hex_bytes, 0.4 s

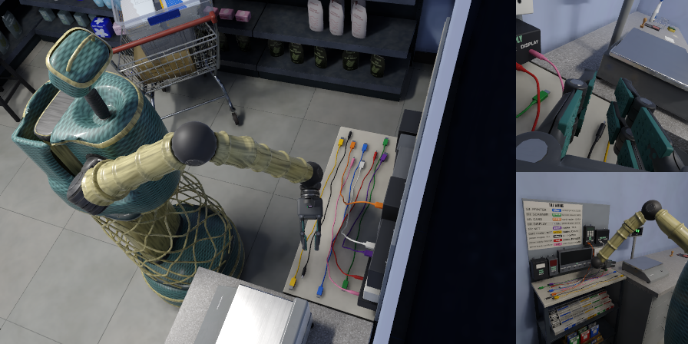R -42 1372 602, -7 31 -95, -100 0 7, 25. Base. Camera 1503, -13 83 54, 99 15 0

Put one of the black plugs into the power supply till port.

5D689C9635057F7900C66800800800
